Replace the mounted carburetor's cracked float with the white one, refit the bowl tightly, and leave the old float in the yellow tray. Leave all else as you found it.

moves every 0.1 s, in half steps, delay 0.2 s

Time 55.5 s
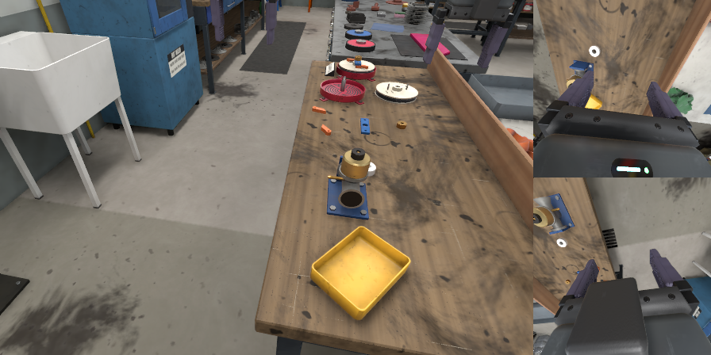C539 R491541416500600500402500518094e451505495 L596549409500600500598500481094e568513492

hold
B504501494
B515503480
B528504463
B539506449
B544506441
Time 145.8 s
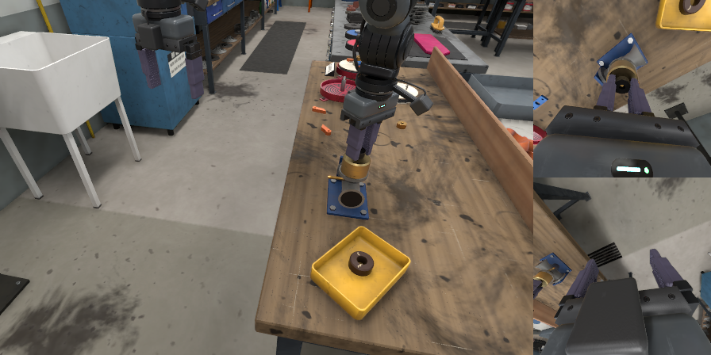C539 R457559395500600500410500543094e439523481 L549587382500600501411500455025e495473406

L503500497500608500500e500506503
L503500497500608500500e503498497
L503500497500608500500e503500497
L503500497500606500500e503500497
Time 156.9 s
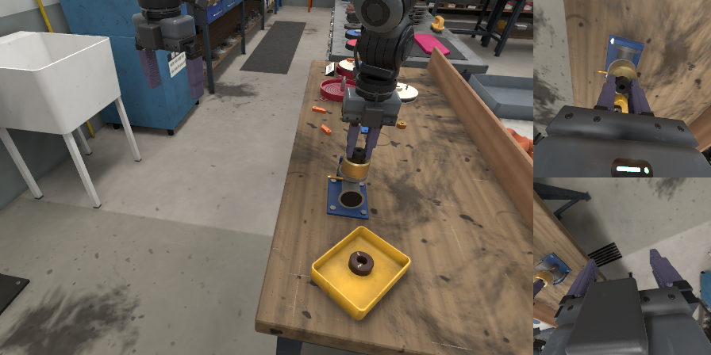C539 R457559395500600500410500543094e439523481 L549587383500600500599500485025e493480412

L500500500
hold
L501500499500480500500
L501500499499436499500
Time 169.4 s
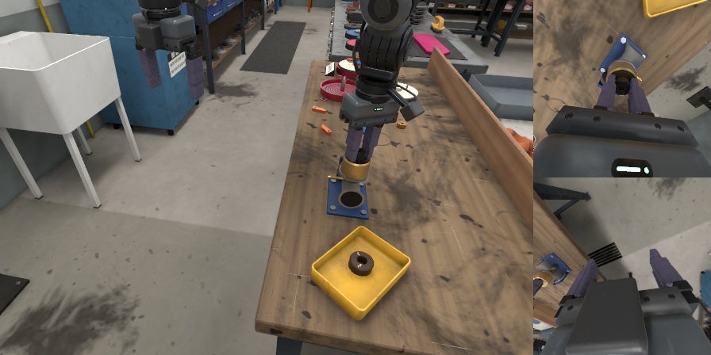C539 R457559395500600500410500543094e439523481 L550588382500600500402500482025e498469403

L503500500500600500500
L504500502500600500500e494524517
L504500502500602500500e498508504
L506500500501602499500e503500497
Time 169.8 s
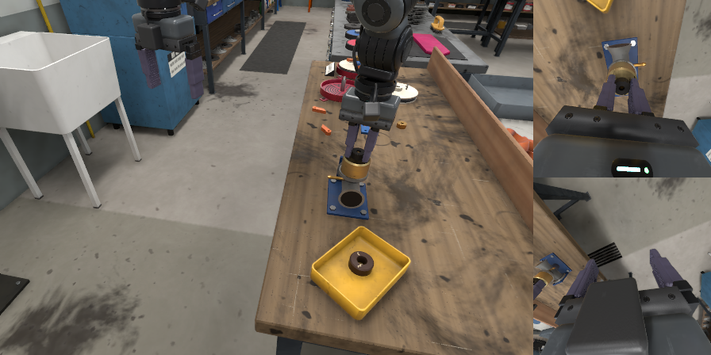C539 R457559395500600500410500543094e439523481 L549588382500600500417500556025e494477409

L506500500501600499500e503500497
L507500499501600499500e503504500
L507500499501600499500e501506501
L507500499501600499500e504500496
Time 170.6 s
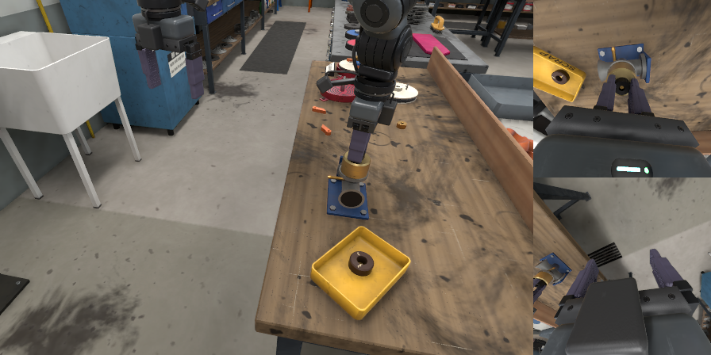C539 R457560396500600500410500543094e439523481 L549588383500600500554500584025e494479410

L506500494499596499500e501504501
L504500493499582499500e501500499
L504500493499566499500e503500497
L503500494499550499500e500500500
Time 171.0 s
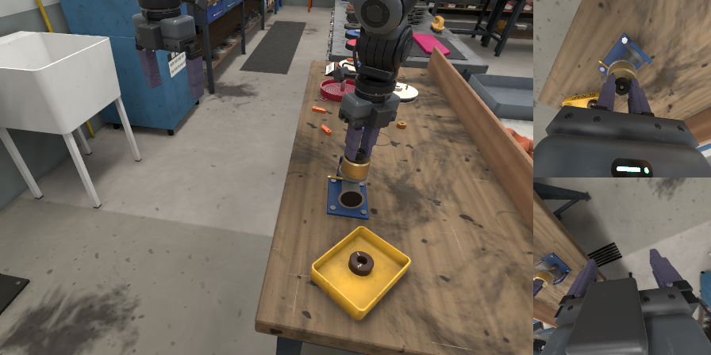C539 R457559396500600500410500543094e439523481 L549588383500600500597500526025e494479411

L503500497499536499500
L501500499500526500500
L503500500500520500500
hold
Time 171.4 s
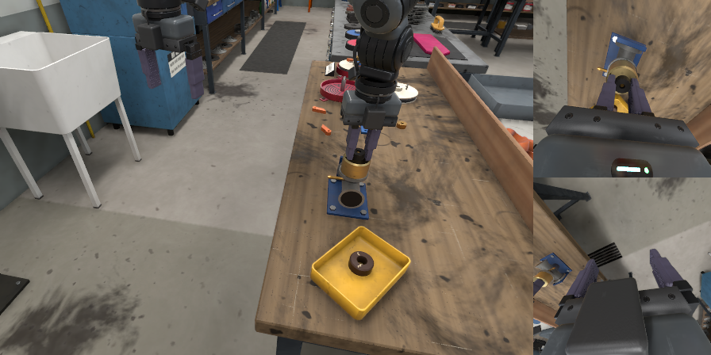C539 R457559395500600500410500543094e439523481 L549588382500600500600500491025e494479411

hold
L503500500501502499525
hold
hold
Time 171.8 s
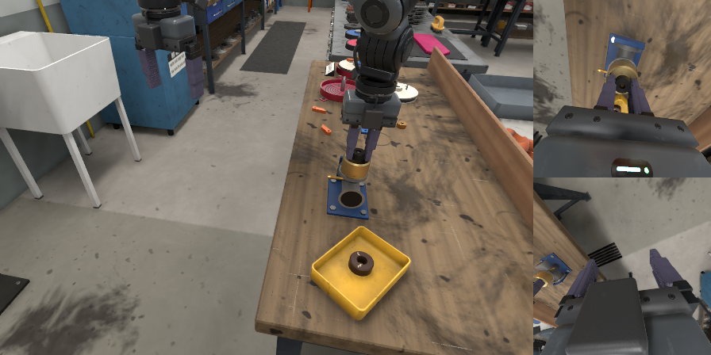C539 R457559395500600500410500543094e439523481 L549588382500600500599500487025e494480411

L503500500500502500500
hold
hold
hold
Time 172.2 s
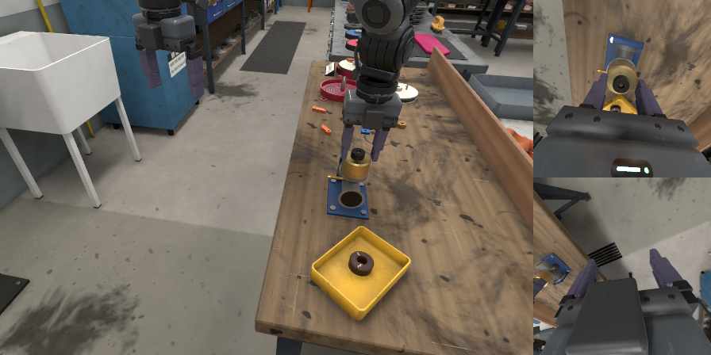C539 R457559395500600500410500543094e439523481 L550588382500600500599500486050e494480411

hold
L500486500500500500530
L501468501
L500450506
L498440516e480464502
L499450534e483448494
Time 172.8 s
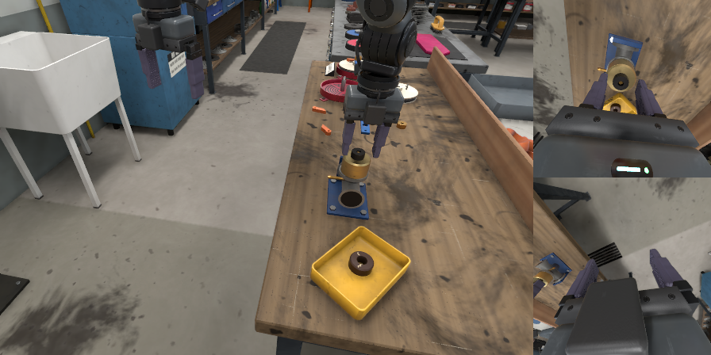C539 R457559395500600500410500543094e439523481 L550583382500600500599500486050e492477411

L500470552e489444488
L497486552e490456493
L498496538e494476497
L500500520e500490497
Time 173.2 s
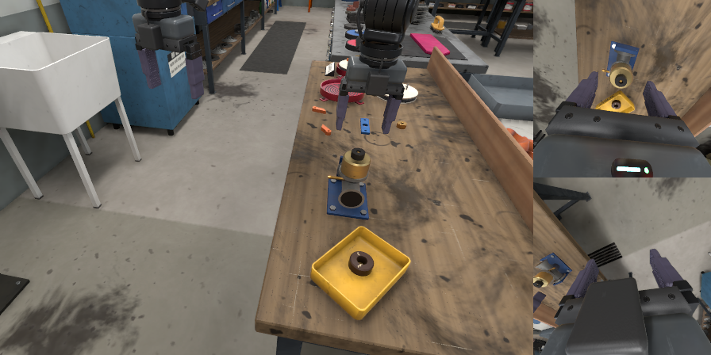C539 R457560395500600500410500543094e439523481 L550574391500600500599500486080e489466410

hold
hold
hold
hold
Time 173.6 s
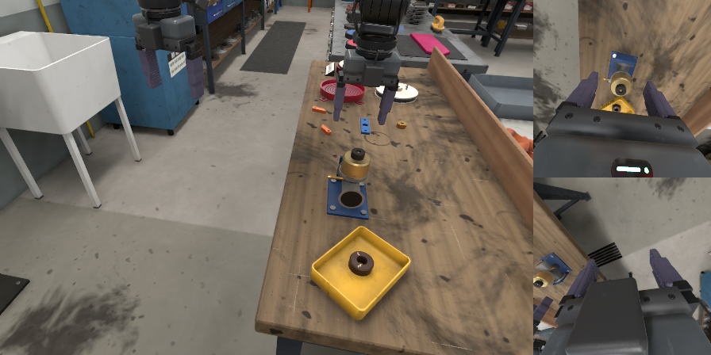C539 R457559395500600500410500543094e439523481 L550574395500600500599500486080e489465410

hold
hold
hold
hold
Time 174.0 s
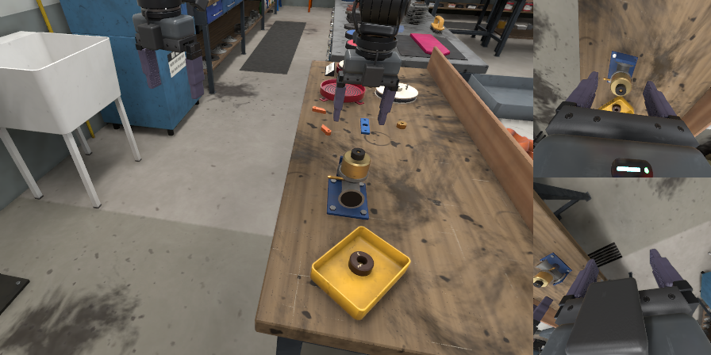C539 R457559395500600500410500543094e439523481 L550574395500600500599500486080e489465410

hold
hold
hold
hold
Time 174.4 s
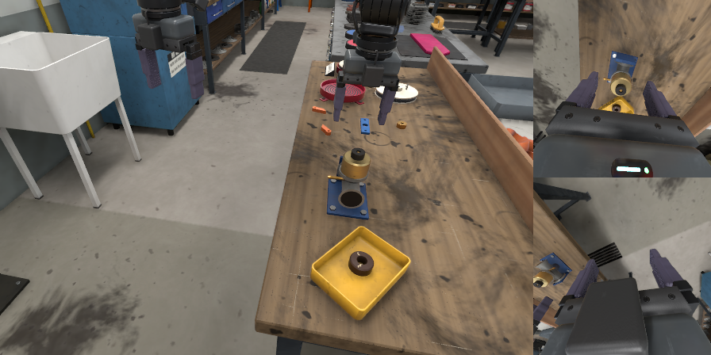C539 R457559395500600500410500543094e439523481 L550574395500600500599500486080e489465410

done
